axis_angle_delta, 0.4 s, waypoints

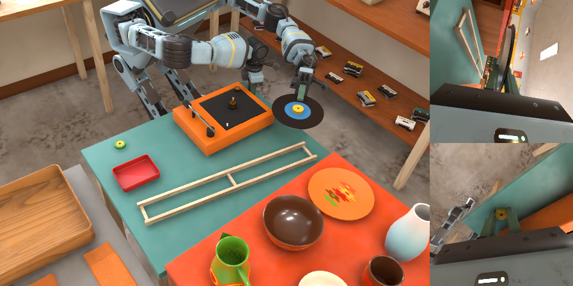R 532 -30 13, 0 1 -100, 80 -60 0, 23. L 765 -73 133, 43 -90 -1, 1 0 100, 13. Camera 1231 -1097 1030, -44 54 -72, 75 66 3

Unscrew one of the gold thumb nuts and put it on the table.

right position: 0.0 0.0 0.0; rotation: -0.21 0.06 0.98 0.2; gripper: 3.6
left position: 0.0 0.0 0.1; rotation: -0.91 -0.42 -0.02 0.7; gripper: 0.0
